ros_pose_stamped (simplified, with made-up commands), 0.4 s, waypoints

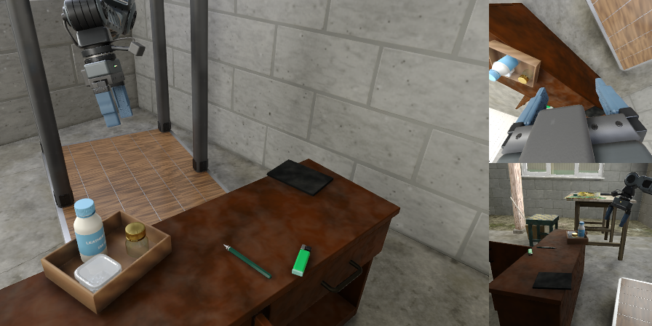R 456 -119 185, 30 12 -95, -85 48 -21, 94. Camera 1263 -293 528, -73 47 -50, 51 86 5
pose: {position: {x: 0.4558, y: -0.1193, z: 0.1847}, orientation: {x: -0.509, y: 0.845, z: -0.028, w: 0.162}}
gripper: {position: 0.0940}

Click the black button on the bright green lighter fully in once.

pose: {position: {x: 0.5972, y: -0.0484, z: 0.1544}, orientation: {x: -0.452, y: 0.876, z: 0.002, w: 0.168}}
